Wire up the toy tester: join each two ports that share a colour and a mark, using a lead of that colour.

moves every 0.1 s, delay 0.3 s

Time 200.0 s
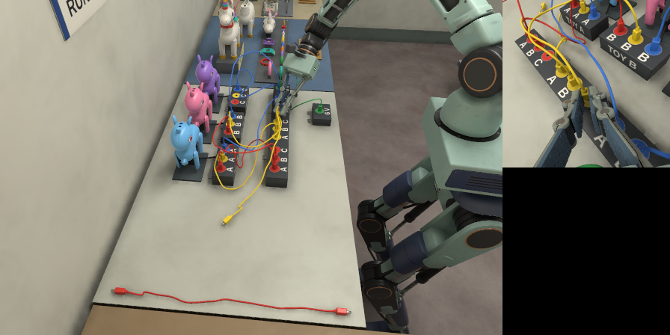C544 R529671493459569440418500557011e598553498

hold
R500507500
R500511500
R500514500
R500514500
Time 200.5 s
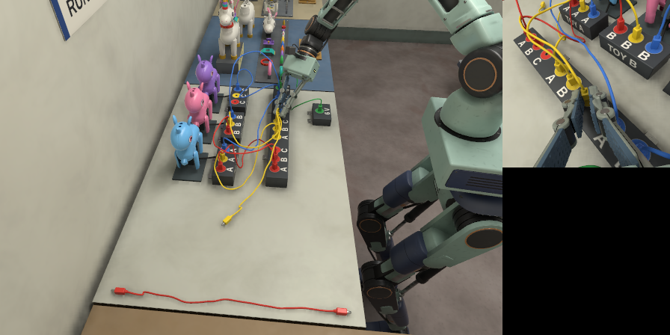C544 R529672493459569440418500557011e598554499

R500514500
hold
hold
R500506500
R500500500
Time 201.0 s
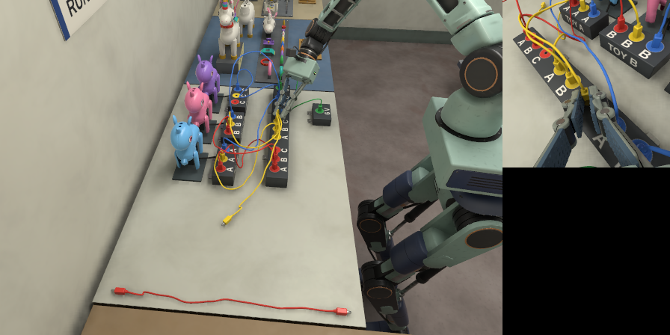C544 R529674493458567439418500557011e598556500

R500499500
R500499501
R500499501
hold
hold
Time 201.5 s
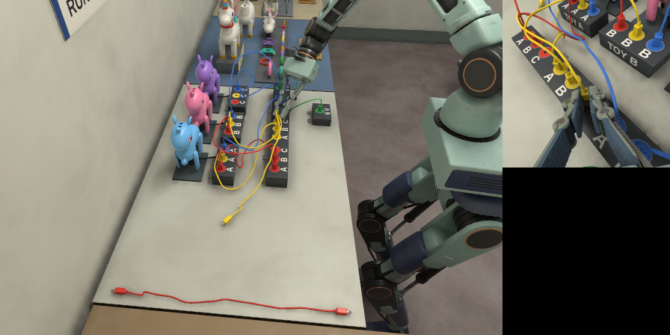C544 R529673492459569440418500557011e598555499

R500499501500501500515
hold
R500499501500500500500
hold
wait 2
R506490507
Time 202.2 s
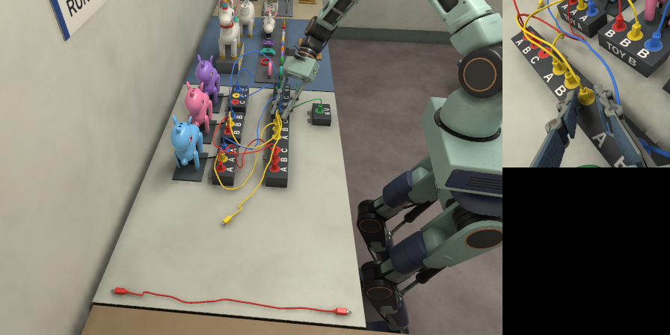C544 R529673493458569441418500557026e598554499

R510478513
R509461512503502498500
R503451501505505496508e508457467
R491450480507508494500
R480458461508510493500
R475467449507512493500
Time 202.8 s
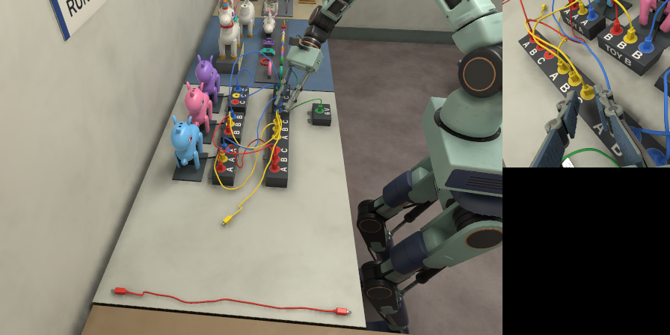C544 R532664497458570442419500559026e601547496

R476475445506513493500
R477481442505514494500
R478485441504515495500
R478489438503516496500
R480494439502515497500
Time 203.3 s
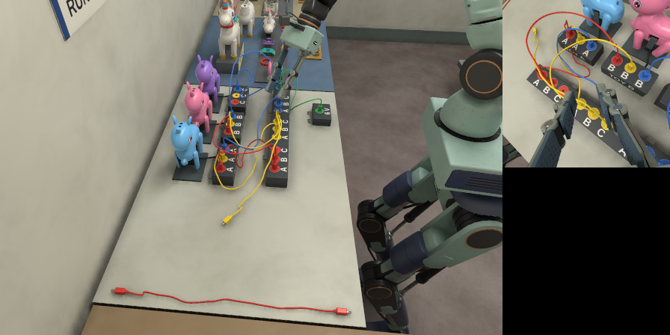C544 R522642476458582462433500574034e603524466

R480499438500514498500
R480503438499513499500
R481510439499510501500
R481516441499506503500
R481525445497500505500
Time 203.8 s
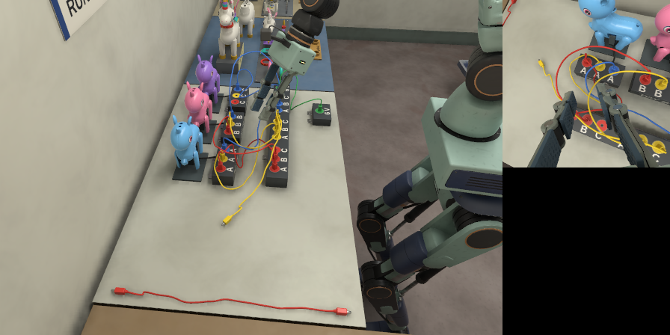C544 R510637443456587479456500590034e604517444

R482533451497496507500
R485536464496493508500
R487533473495490508500e460541562
R487532478495489509500e463549559
R488539478494488509500
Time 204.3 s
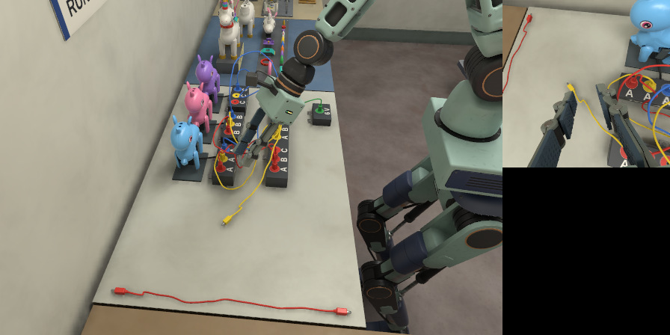C544 R499649412449584480463499593034e590523439

R489542484494488508500
R492535492496492505500
R497526497498495503500
R499514499
R500505501
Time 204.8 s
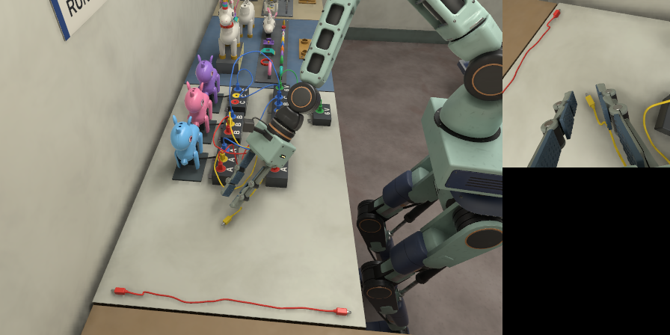C544 R493669399443573463445500583034e570551468

hold
hold
R499507501499500500494
R499514502499501500490
R499517502
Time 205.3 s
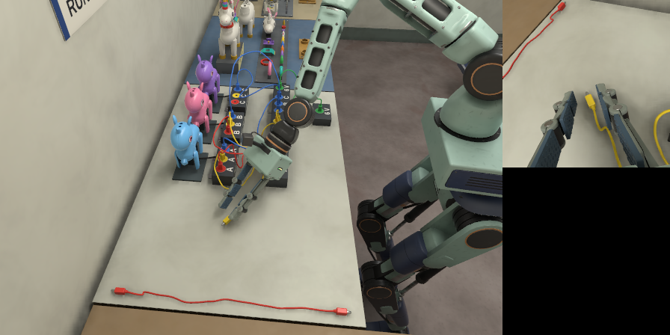C544 R492677398443571459441500581034e567561474

R500515500
R500510500
R500506500
R500503500
hold
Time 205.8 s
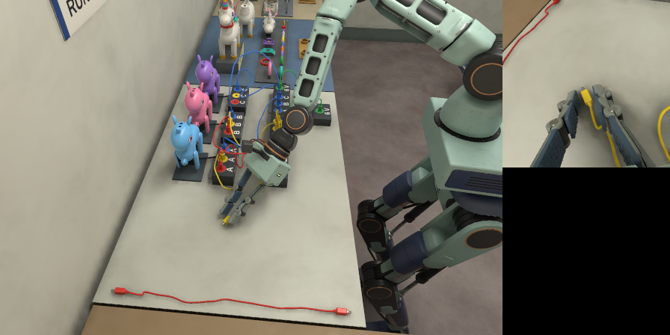C544 R492683398443571459442501581024e564568476

R500503500500500499490
R500503500500500499490
R500503500500500500490
R502502499500499500484
hold
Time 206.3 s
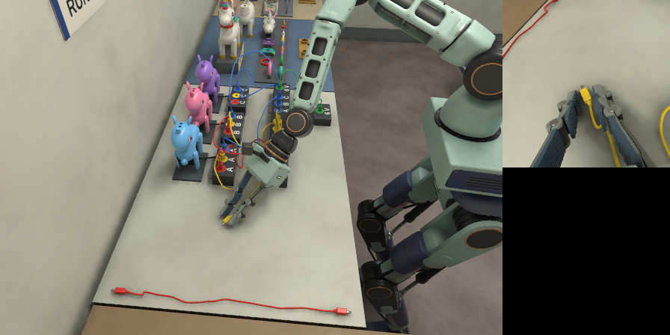C544 R492684398442571459442500581024e564569476

R501502500500500499500
hold
hold
hold
hold
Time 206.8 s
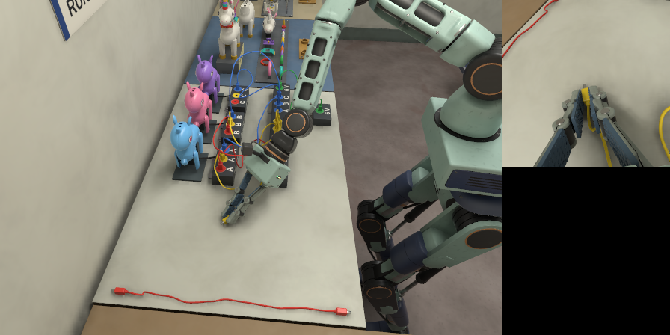C544 R492684398442570459442500581011e564569476

hold
R501489502501499498500
R500474506502497496500
R499459513505492493500
R499451521508488490500
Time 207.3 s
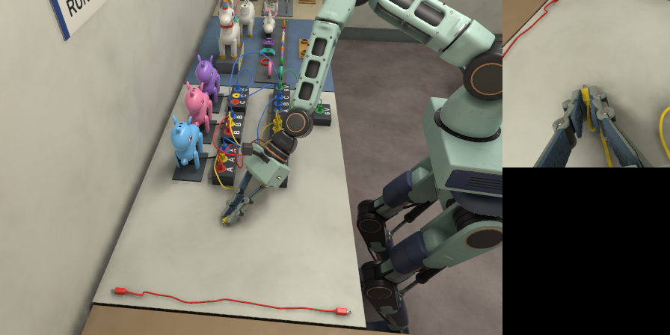C544 R492684398443571459442500581011e564569476

R499447526511486488500
R499447531513485488500
R500450535514484488500
R501454539515484488500
R502458543516484489500
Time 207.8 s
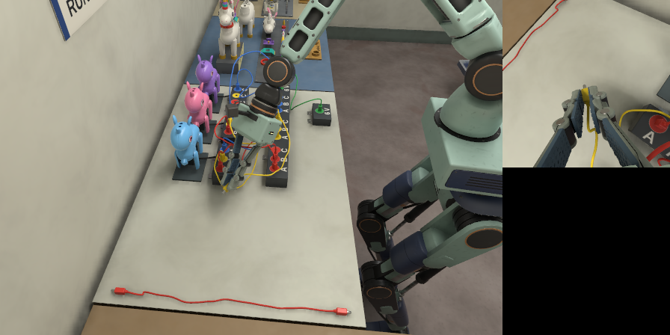C544 R492660409463584460427500568011e574542462

R503461547517485490500
R505468550517487492500
R507472552516487493500
R508476554515488494500
R508481557514490494500
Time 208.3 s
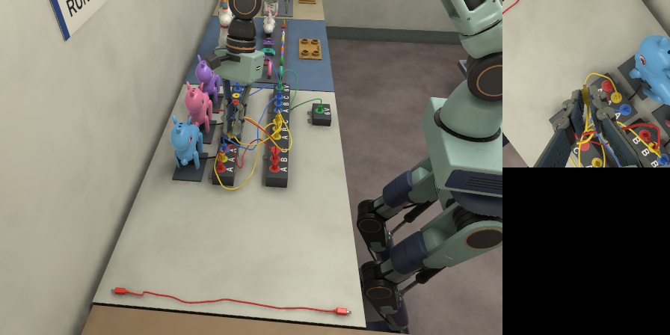C544 R493636432490597480411501545011e580532451

R508485558514492495500
R508488558513493496500
R508490559513493497500
R507493560513493497500
R505495560513494498500
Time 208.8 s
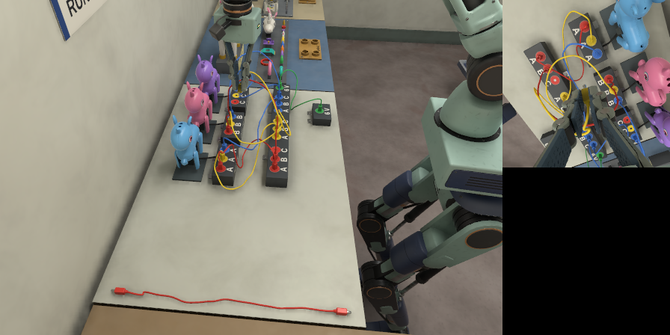C544 R497625462503600505404501527011e580532451

R501497559513494498500
R495499559515493498500
R488502557517492498500
R481509552519490499500
R477519547520489500500
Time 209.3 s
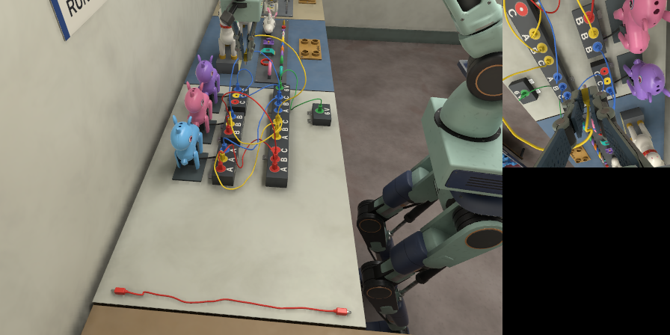C544 R500622495505596529401501515011e580533455

R481535536517489501500
R489550526513490501500
R497558516508493501500
R503561508503495501500
R505559503501497501500
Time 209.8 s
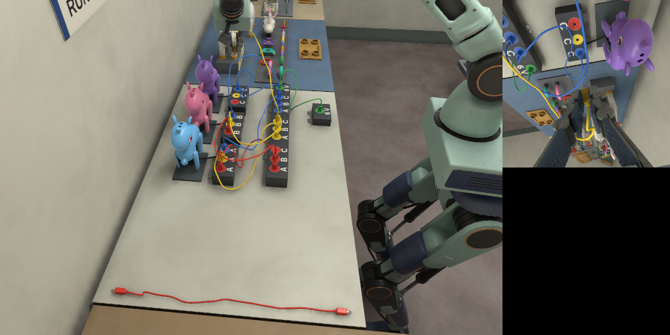C544 R491636521499581559400502495011e570544456

R504551500
R502540499500499501500
R501528499
R500515499
hold
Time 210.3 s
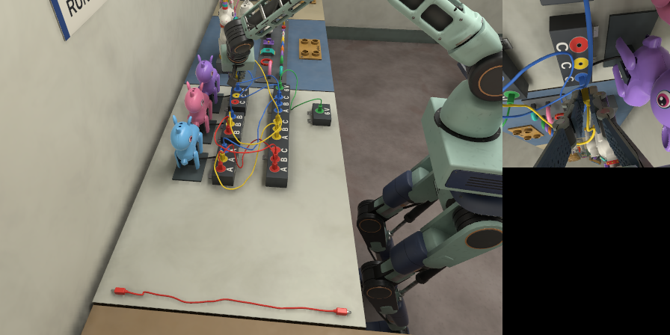C544 R493663524495578562400501490011e563553456

hold
hold
hold
hold
hold
